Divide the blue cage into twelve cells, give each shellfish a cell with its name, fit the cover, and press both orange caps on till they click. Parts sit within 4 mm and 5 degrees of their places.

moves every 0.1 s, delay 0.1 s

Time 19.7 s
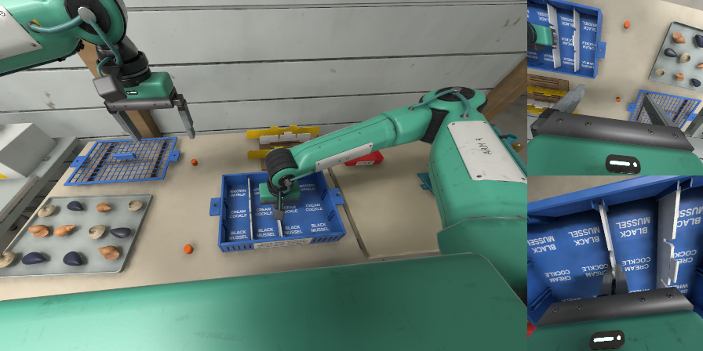C551 R511635324501600499401501489004e599557342 L444568335500600499400500490110e362525293

hold
hold
hold
hold
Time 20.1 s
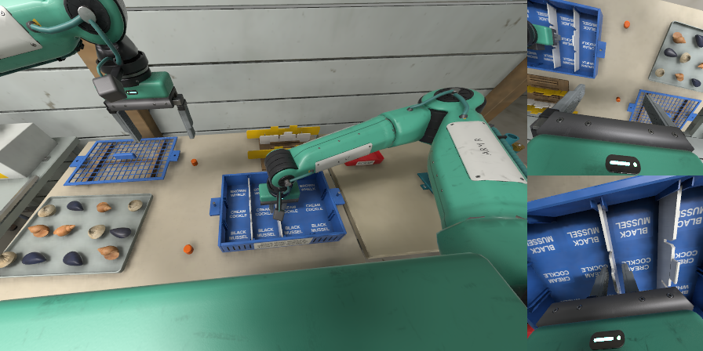C551 R511636324501600499401501489026e599557342 L444568335500600499400500490110e362525293

hold
R500499500
R500492500
R500483499
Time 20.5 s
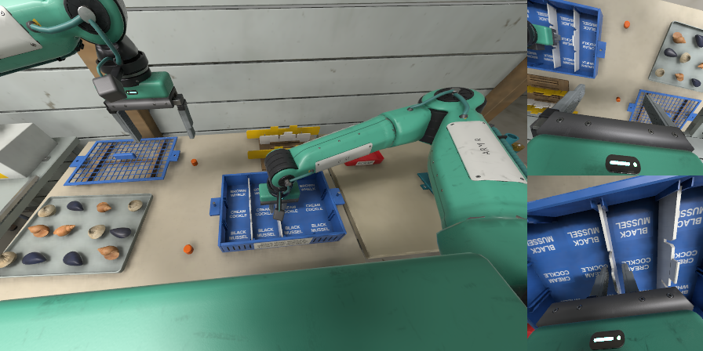C551 R511635324501600499401501489026e599556342 L444568335500600499400500490110e362525293

R500470499e502479498
R501461500500501500500e506473497
R502463509500505500500e508476495
R504473521500511500505
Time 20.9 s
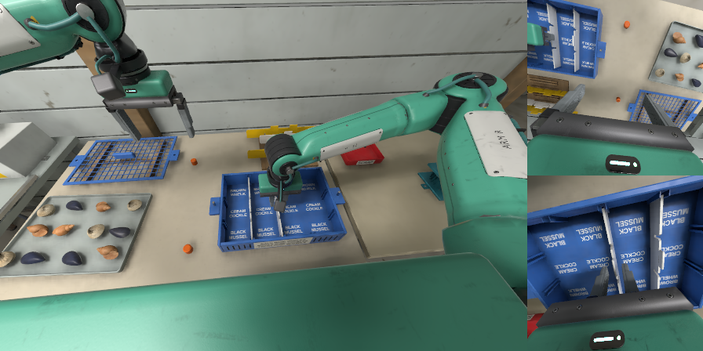C551 R512621325501600499400501490026e601546340 L444568335500600499400500490110e362526293

R507485539500520500500
R510492555500527500500
R512497560500530500500
R512499562501532500500e503500499
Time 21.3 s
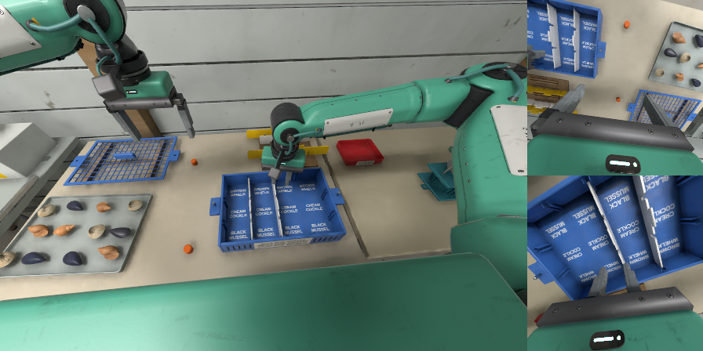C551 R515614344501600499403501523031e606545338 L444567335500600499400500490110e362525293

R511500562501532500500e499499501
R511500562501532500500e494501503
R511501562501532500500e490503505
R511500563501531500500e485502507
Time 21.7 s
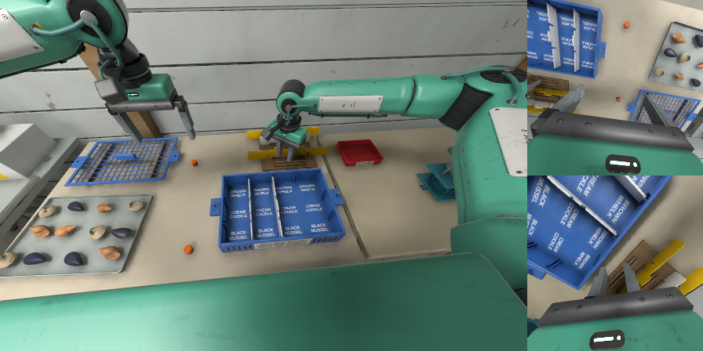C551 R519615372501600498425501566031e604546339 L444568335500600499400500490110e362525293

R511500562502531500500
R511501562502532500500
R510503560501531500500
R509507554501528500500
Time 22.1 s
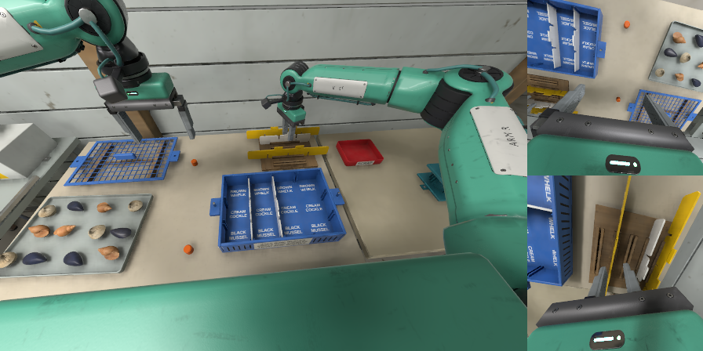C551 R524615403500600499470501595031e594548343 L444568335500600499400500490110e362525293

R506513538501519500500
R503517521501510500500
R502515509502505499500
R500511502
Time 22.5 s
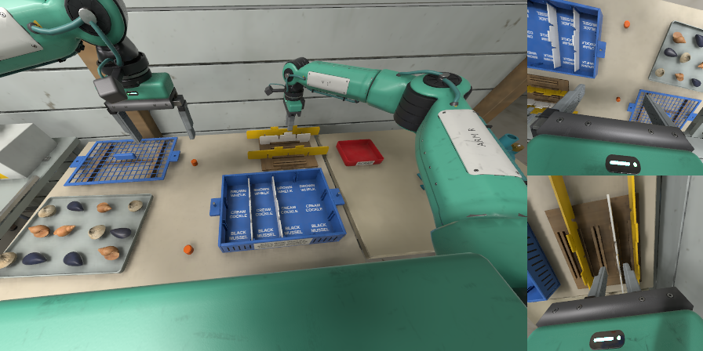C551 R526620414500600499489501599031e587552345 L444568335500600499400500490110e362525293

R500505499501500500500
hold
hold
hold
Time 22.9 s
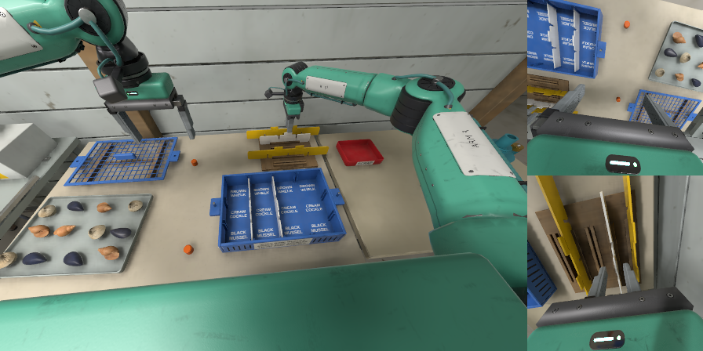C551 R526622414500600500489500599031e587553345 L444568335500600499400500490110e362525293

R501510499499500500500
R502520498498499501500
R501527498
R501529499500500500500
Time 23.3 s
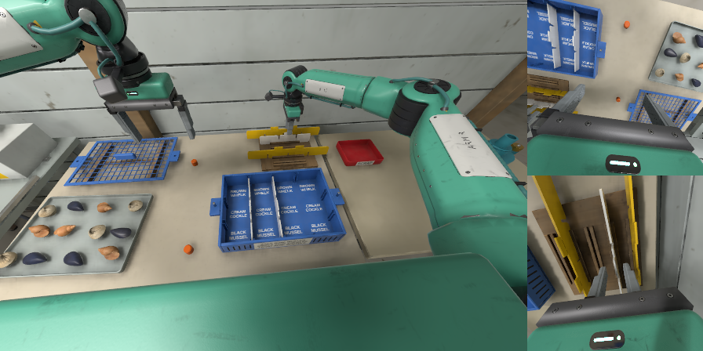C551 R527627414499600498489502599031e586557345 L444568335500600499400500490110e362526293

R500522499
R500513499
hold
R500502499
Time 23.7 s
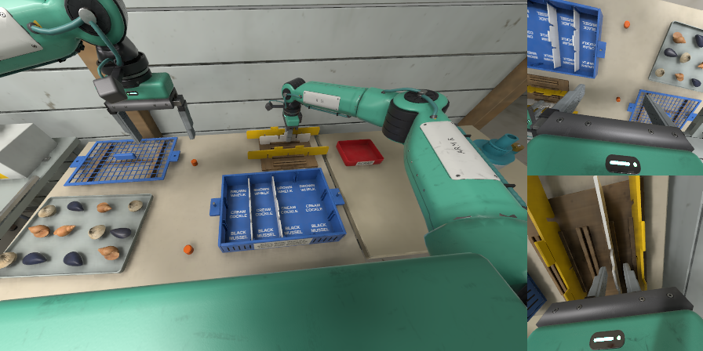C551 R527636414500600498489502599031e585560345 L444568335500600499400500490110e362526293

R500500499500500500469
hold
hold
hold
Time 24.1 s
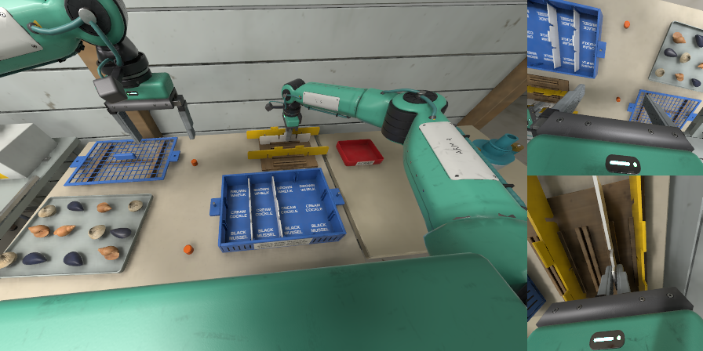C551 R527636414500600498489502599004e585560345 L444568335500600499400500490110e362526293

hold
hold
R500494499
R500486499
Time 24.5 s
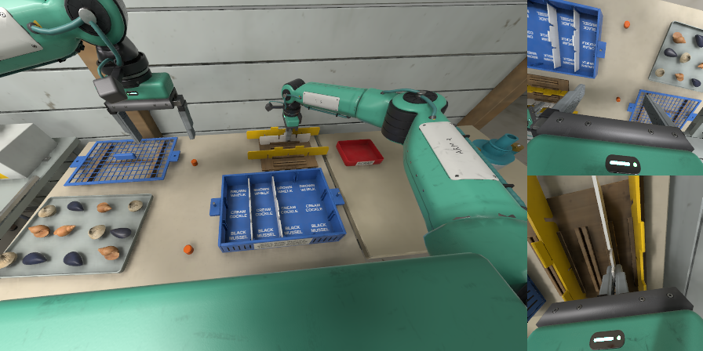C551 R527635414500600498489502599004e585560345 L444568335500600499400500490110e362526293

R501474499
R501465499
R500461498500501500500e503478498
R501462492500503500500e507477497
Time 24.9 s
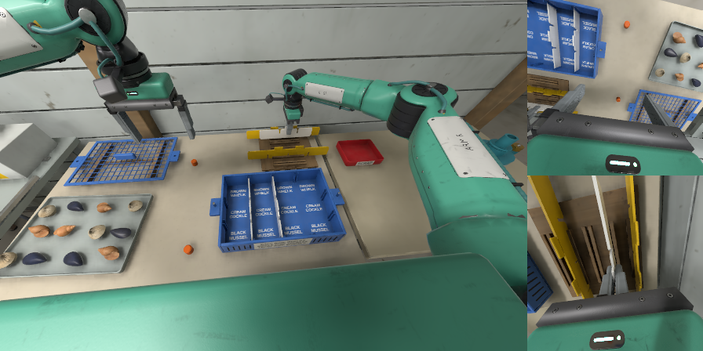C551 R527621414500600498490502599004e587552345 L444568335500600499400500490110e362526293

R502471475500512500500e520480493
R503482457500522500500
R505491444500528500500
R505496437500532500500
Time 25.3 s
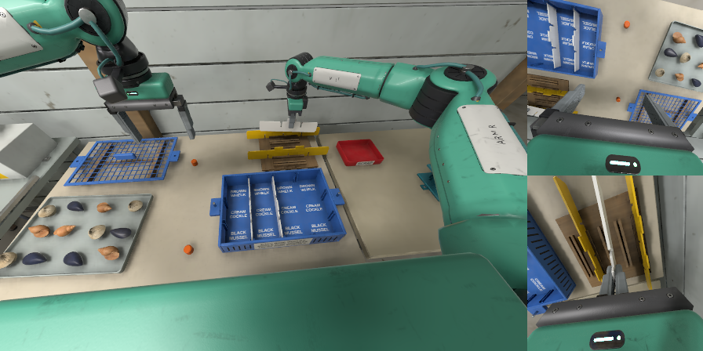C551 R528611398500600499518501598004e600544340 L444568335500600499400500490110e362526293

R505499434499533500500
R505500434499533500500e529490483
R505500434500534500500
R505501433500534500500
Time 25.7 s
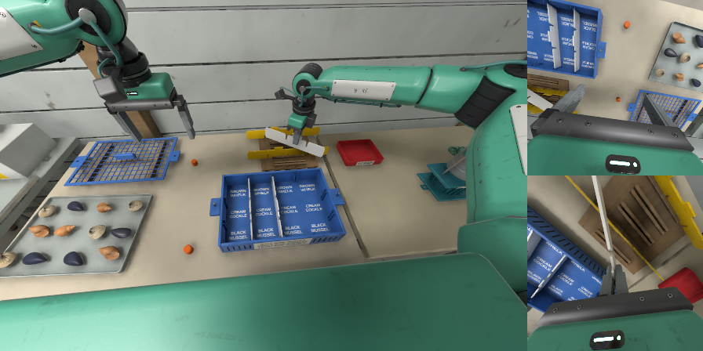C551 R530611373500600500559500581004e614540332 L444568335500600499400500490110e362526293

R505501434499533500500
R505500434499533500500e518494486
R504502435500533500500e514493488
R504505439500531500500e511496491
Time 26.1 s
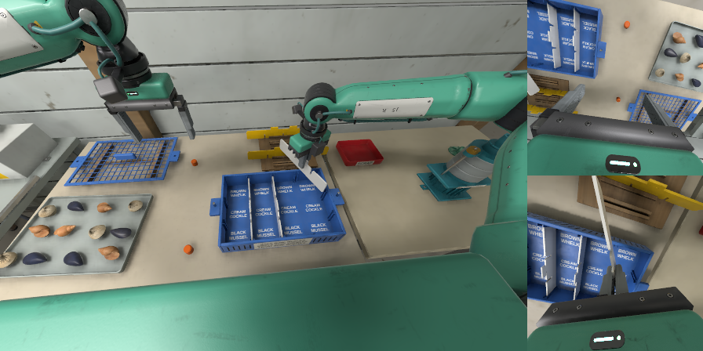C551 R533610344500600500591500543004e623538326 L444568335500600499400500490110e362526293

R503511454499524500500
R502516470499515500500
R501515485499507500500
R500510495
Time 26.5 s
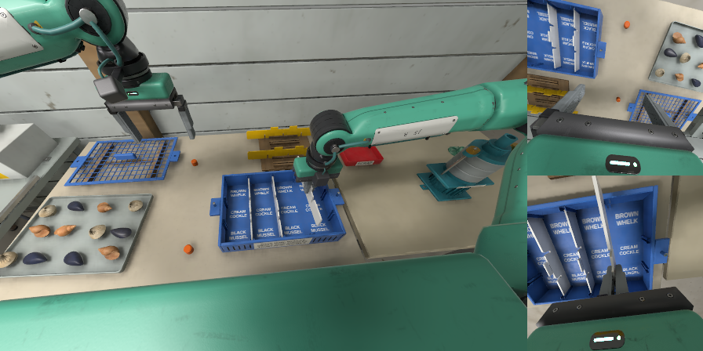C551 R534615327500600500599500513004e624540325 L444568335500600499400500490110e362526293

R500505499500501500500
R500502499
hold
hold
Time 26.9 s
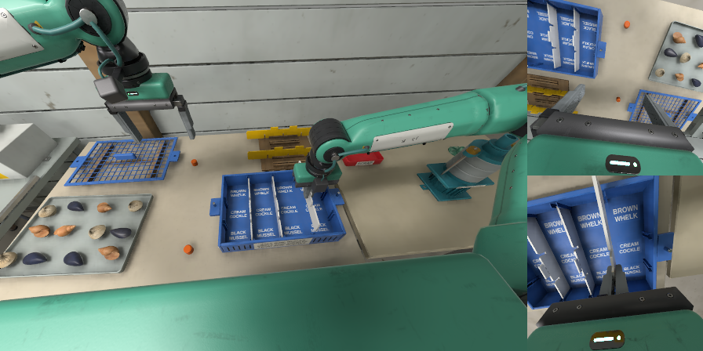C551 R534617327500600500599500512004e624540326 L444568335500600499400500490110e362526293

R499505499
R498510499
R499514499
R500516499
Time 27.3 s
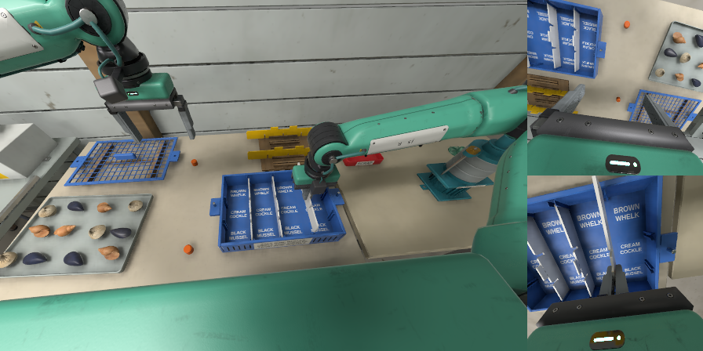C551 R534622326500600500599500512004e623543327 L444568335500600499400500490110e362526293

R500520499
R500524500500501500500e498511504
R500526500e495511505
R500526499e495512505
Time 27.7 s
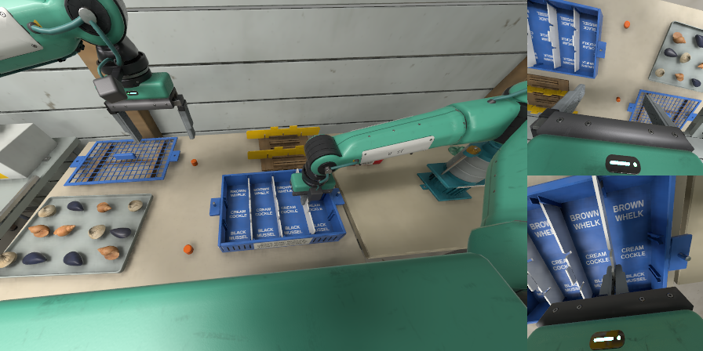C551 R533632327500600499599500511004e622548328 L444568335500600499400500490110e362526293

R500519499
R500512499
hold
hold
